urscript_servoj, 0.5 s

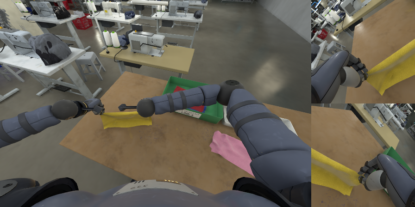R joints 78 11 -100 109 36 -90 103, 466 51 106, 3 0 -100, 100 0 3, 0, tips 16 45 122, 22 57 126, 4 56 124, -13 51 122, -28 53 109. L joints 34 79 -52 131 38 -60 61, 449 309 120, 3 0 -100, -100 1 -3, 0, tips 16 -44 122, 20 -56 125, 4 -53 124, -13 -51 122, -27 -52 109. Torso joints 716. Base. Head 0 52. Camera 125 0 620, 61 0 -79, 0 -100 0
servoj([1.3538, 0.1971, -1.7408, 1.9051, 0.6342, -1.5780, 1.7902]) # right
rq_move(255) # right
set_thumb([0.016, 0.045, 0.122]) # right
set_index([0.022, 0.057, 0.126]) # right
set_middle([0.004, 0.056, 0.124]) # right
set_ring([-0.013, 0.051, 0.122]) # right
set_little([-0.028, 0.053, 0.109]) # right
servoj([0.5875, 1.3757, -0.9095, 2.2801, 0.6576, -1.0395, 1.0581]) # left
rq_move(255) # left
set_thumb([0.016, -0.044, 0.122]) # left
set_index([0.020, -0.056, 0.125]) # left
set_middle([0.004, -0.053, 0.124]) # left
set_ring([-0.013, -0.051, 0.122]) # left
set_little([-0.027, -0.052, 0.109]) # left
set_torso([0.716])
set_base([0.000, 0.000, 0.0000])
set_head([-0.0017, 0.9088])

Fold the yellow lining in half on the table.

servoj([1.3921, 0.1944, -1.7198, 1.9449, 0.6793, -1.6156, 1.8010]) # right
set_thumb([0.017, 0.057, 0.117]) # right
set_index([0.021, 0.045, 0.121]) # right
set_middle([0.004, 0.053, 0.123]) # right
servoj([0.6222, 1.4118, -0.8770, 2.3217, 0.7290, -1.0729, 1.0434]) # left
set_thumb([0.017, -0.058, 0.116]) # left
set_index([0.020, -0.045, 0.121]) # left
set_middle([0.004, -0.050, 0.122]) # left
